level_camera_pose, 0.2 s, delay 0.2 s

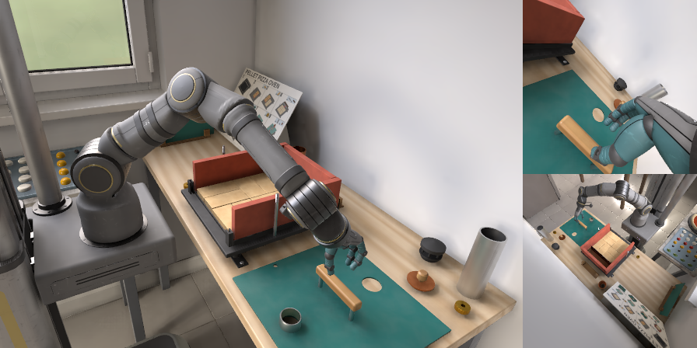R 177 496 536, 0 100 1, 87 0 49, 36, tips 13 15 105, 18 64 106, 3 64 105. Base. Camera 601, 2 48 88, 100 -4 0
R544624384500600501587500549036t500500500i500500500m500500500 B500500500

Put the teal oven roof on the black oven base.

R544628383500600500587500549037t500499500
